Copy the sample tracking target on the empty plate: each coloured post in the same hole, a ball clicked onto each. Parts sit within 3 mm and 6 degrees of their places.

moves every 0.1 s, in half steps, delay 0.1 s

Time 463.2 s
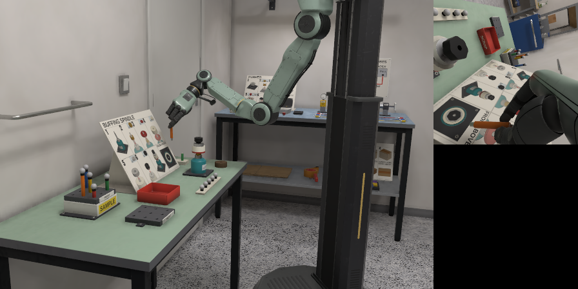C512 R450580727442581509482499402000t520544648i522571650m508554578r486551569e552565712

R511506392497488501500
R508508395497488501500
R506508396497488501500
R505508395499488502500
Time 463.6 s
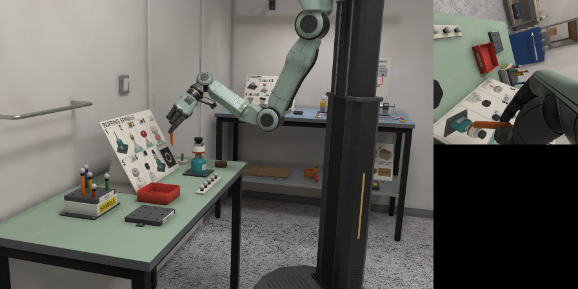C512 R451582703441581504491498400000t520544648i522571650m508554578r486551569e556568703

R503512394499490502500
R501512393497490501500
R500512395497488501500
R498512395498490503500
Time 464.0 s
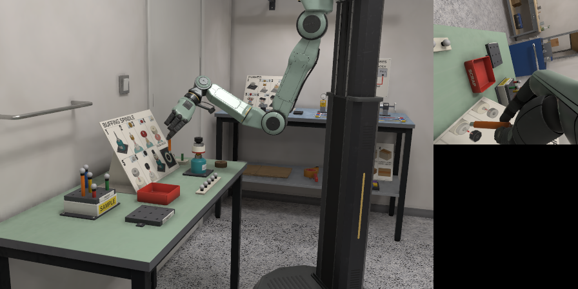C512 R451584679440580499499497400000t520544648i522571650m508554578r486551569e559570695

R498514395499490502500
R498514395497490501500
R495516396497490501500
R495516396497490501500
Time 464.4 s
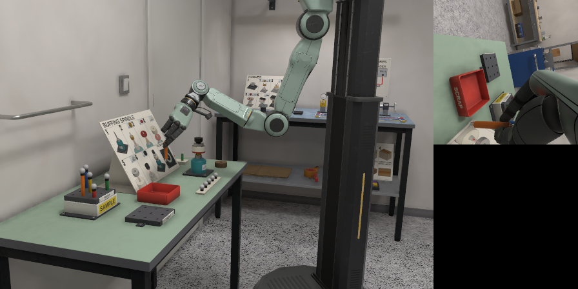C512 R450588653440580494506497400000t520544648i522571650m508554578r486551569e559570689

R495516396497490501500
R494516397499490502500
R492516396499490502500
R492516396497490501500
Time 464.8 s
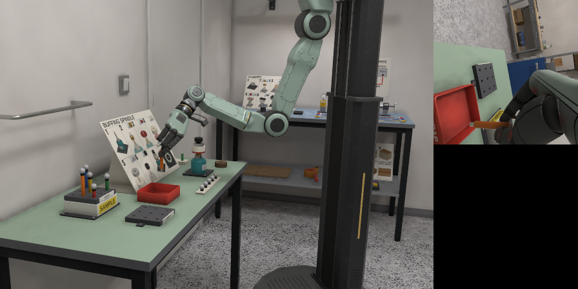C512 R449592633441580490513497401000t520544648i522571650m508554578r486551569e556569683

R492518396497488501500
R490518395496488502500
R490518395497490501500
R491518398497490501500
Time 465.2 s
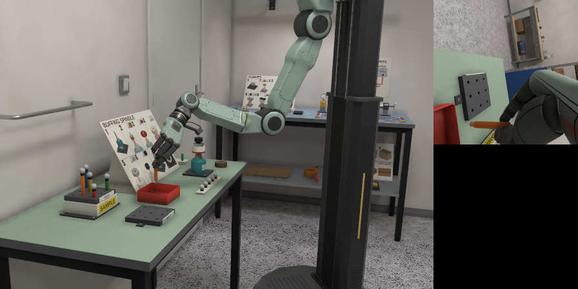C512 R447596609442580484521496402000t520544648i522571650m508554578r486551569e550566675

R491518398499490502500
R491520398499490502500
R489520397497488501500
R489522401497488501500
